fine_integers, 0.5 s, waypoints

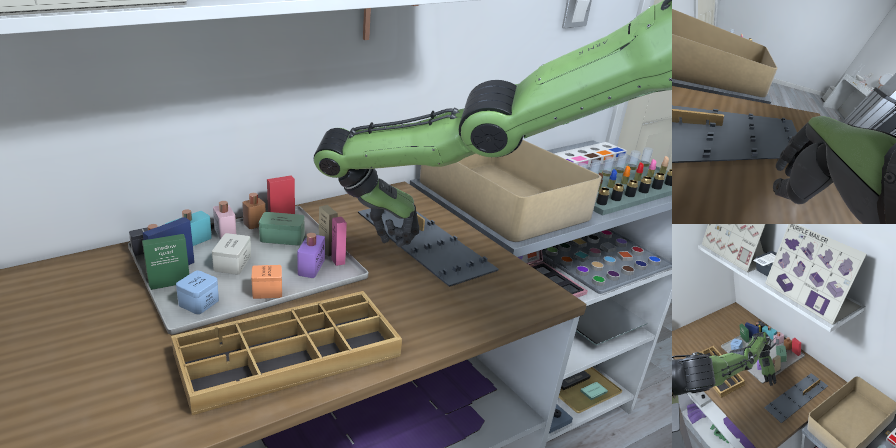R 415 -494 69, -4 -15 -99, -100 9 3, 12, tips 14 34 124, 21 61 126, 4 61 125, -10 40 66. Base. Camera 553 542 662, -2 -88 -48, -100 2 2
41463,-49373,6929,20354,-22148,1245,1156,1383,3446,12400,2062,6060,12559,363,6143,12545,-1017,4010,6644,0,0,0

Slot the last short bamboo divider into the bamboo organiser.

35431,-67280,7751,26093,-15695,2278,1102,1490,3348,12499,2403,5956,12553,589,5945,12495,-1017,4012,6584,11,0,-2
